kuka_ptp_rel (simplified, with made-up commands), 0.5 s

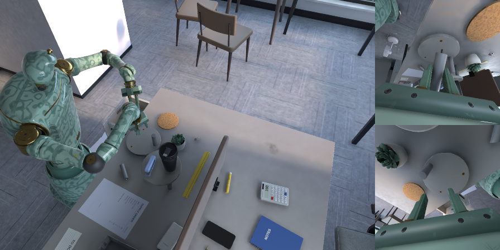R joints 96 23 -76 92 -128 103 96, 552 -32 922, 9 25 -96, -86 -47 -20, 49. L joints 71 55 -57 118 -112 78 119, 495 139 907, 16 -61 -77, 98 1 20, 24. Torso joints 225. Base. Camera 806 -911 2053, 0 62 -78, 100 -1 -1

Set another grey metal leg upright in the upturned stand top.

R: PTP_REL {A1 -2.78, A2 12.88, A3 5.53, A4 21.91, A5 7.05, A6 -14.42, A7 -32.38}
L: PTP_REL {A1 2.05, A2 -13.32, A3 -4.85, A4 -3.25, A5 -10.65, A6 0.55, A7 9.55}
L: GRIP(0.0)
